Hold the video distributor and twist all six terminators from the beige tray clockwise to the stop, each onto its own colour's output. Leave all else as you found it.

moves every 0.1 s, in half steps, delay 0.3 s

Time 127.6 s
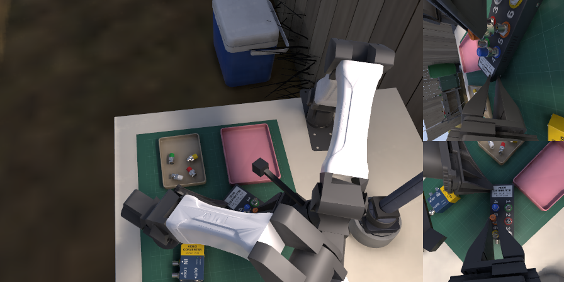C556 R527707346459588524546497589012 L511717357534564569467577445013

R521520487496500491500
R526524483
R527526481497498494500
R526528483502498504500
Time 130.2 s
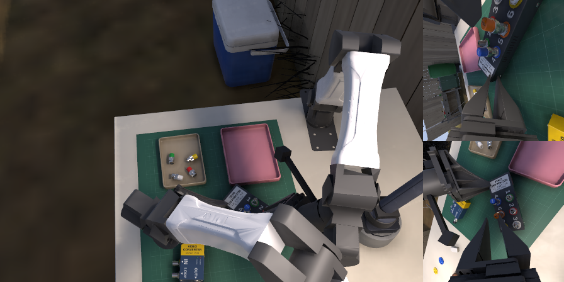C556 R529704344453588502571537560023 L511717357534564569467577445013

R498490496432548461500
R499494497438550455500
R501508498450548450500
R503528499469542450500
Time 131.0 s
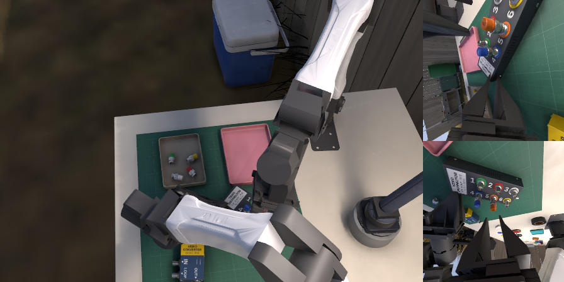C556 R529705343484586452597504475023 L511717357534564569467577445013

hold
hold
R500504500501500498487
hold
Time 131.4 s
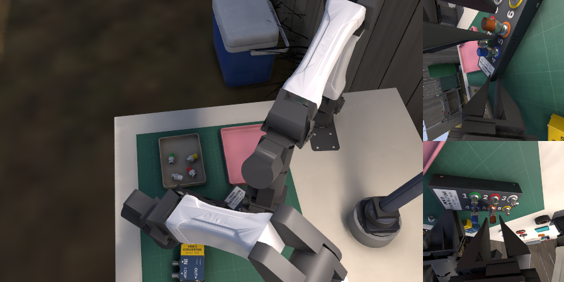C556 R529710343487586451596498471023 L511717357534564569467577445013

hold
hold
R502504501501500498497
hold
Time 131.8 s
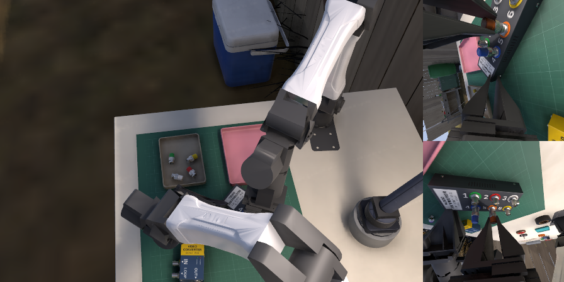C556 R528710343487586451596499472013 L511717357534564569467577445013

hold
R504512505502466497500
R507518508503438495500
R509524512506458494500
R509528517510500494500
R506530517512526495500
R504530521512534495500
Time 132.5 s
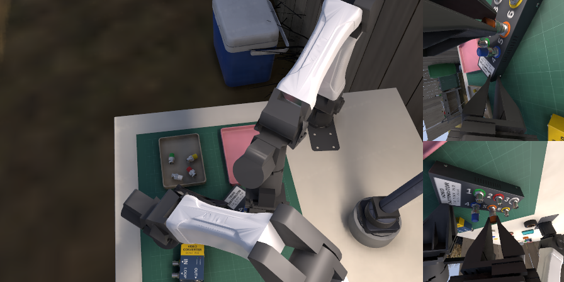C556 R529710342499586448600498496013 L511717357534564569467577445013

R505530519512536495500
R507530520512538495500
R507530520514542496500
R507530520514550496500
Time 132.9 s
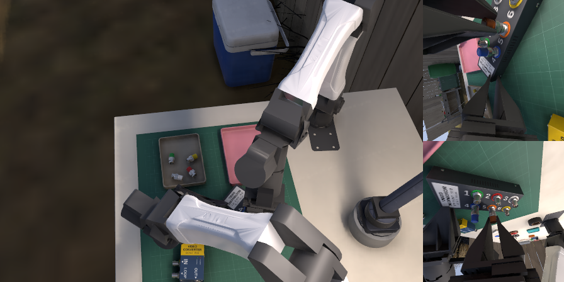C556 R529710342492586449598497480013 L511717357534564569467577445013

R508532523515566495500 L498558480482500508500
R509532524515580495500
R510530522515588495500
R510530522514588492500 L498558480
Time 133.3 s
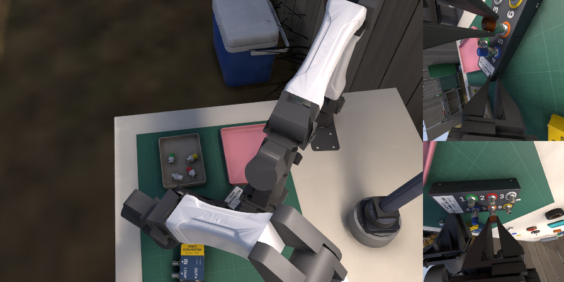C556 R528710343477586455587498451013 L511717357534564569467577445013

R511528520514590492500
R512526519513590494500
R512526516511590493500
R514526512509590492500
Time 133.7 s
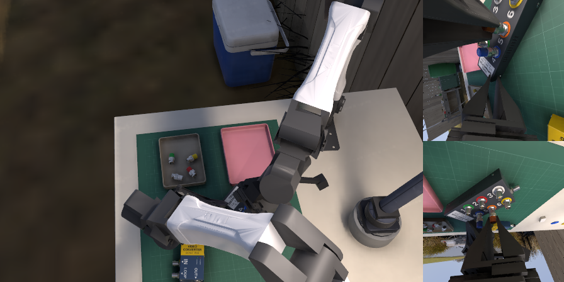C556 R527710343457587477544498410013 L511717357533564569467577445014

R513524510508582493500
R512524507506572494500
R512524503504562493500
R513522501502552492500
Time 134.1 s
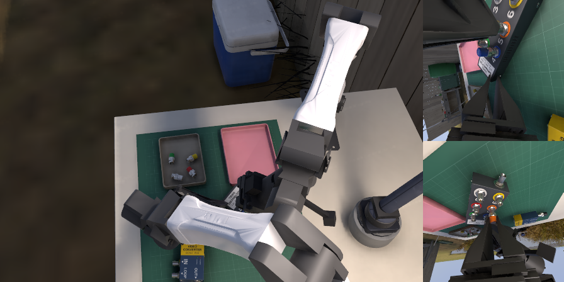C556 R527710345453588508483500401013 L511717357533564569467577445014

R511514497501530494500
R508506493500512496500
hold
R508506491
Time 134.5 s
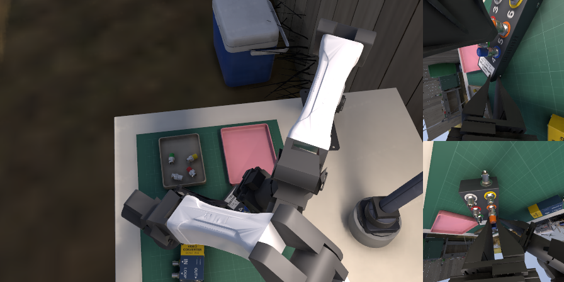C556 R527710346459587527447501415012 L511717357533564569467577445014

R508506491496502495500
hold
hold
L498558480480502507520
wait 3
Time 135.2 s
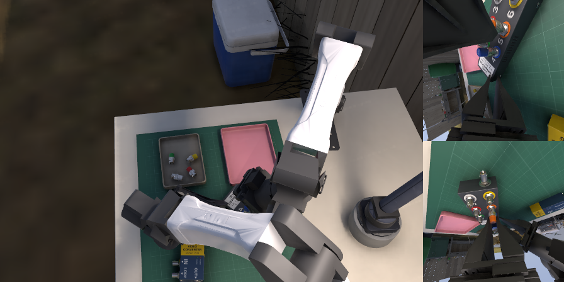C556 R527710346459587528446502416012 L511717357534564569467577445014

L502530492492502502500
L505504503500500500500
L508486502504500498500
L510470490
L519454463
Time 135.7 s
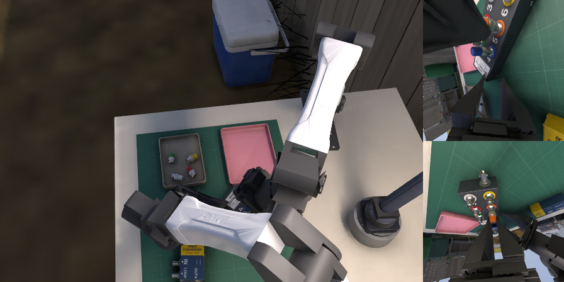C556 R527710346459587528446502416012 L511718356533565569466576444034

L526440427
L531436398
L534442386501500503500
L539448384
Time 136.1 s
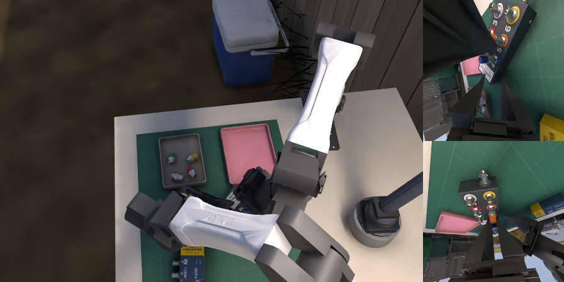C556 R527710346459587528446502416012 L514713352535564569468577445034

L538448386
L522454425
L493468492
R507506492 L476488534
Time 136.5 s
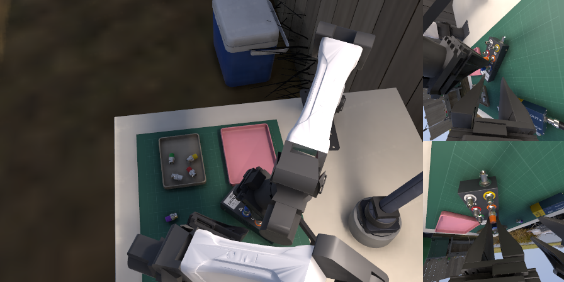C556 R527710346459587528446502416012 L521701326534564569467577445034

L475504539
L485510526
L494508515
hold
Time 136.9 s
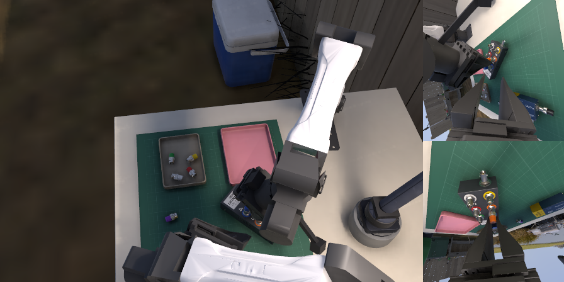C556 R527710346459587528445502416012 L519697327534564569466576445034

hold
hold
R507506492496502495511 L498502503500500500496
hold
R509506492
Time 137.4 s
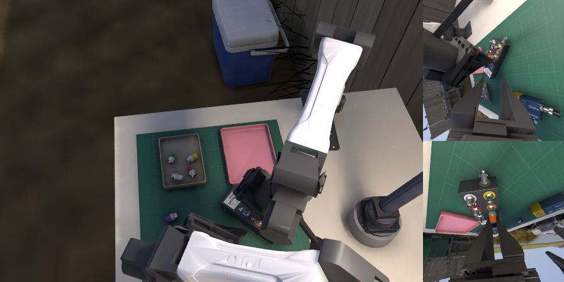C556 R527710346459587528445502416012 L518698329533565569467576445034

hold
R503492495
R502472497498500496500
R490458510493488489500 L496504511
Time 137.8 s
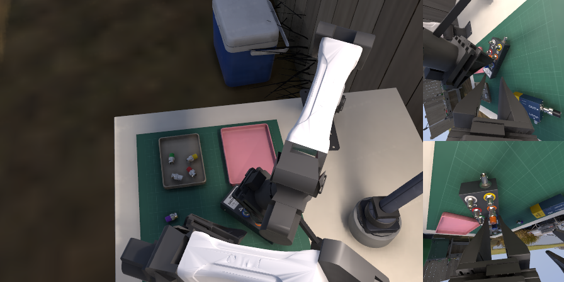C556 R528710346460587528445502416023 L518698329533565569467576445030

R470460536485468478500 L490508529
R447472564480454475500 L481516556
R432490581477444480500 L472526585
R430506584477436491500 L468536599
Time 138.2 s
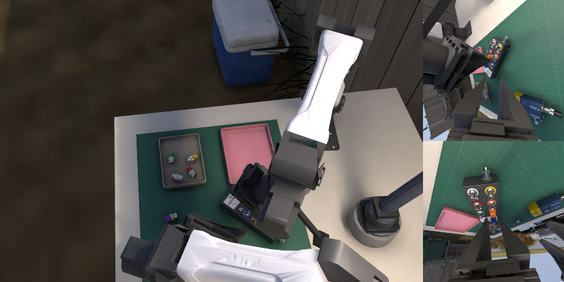C556 R526706347464590524450503413023 L518698331533565569467576445030

R427516587476432505500 L469546598501500498500
R421520593477430519500 L478548575
R417522595481428533500 L488544544
R422524591488430544500 L498530520
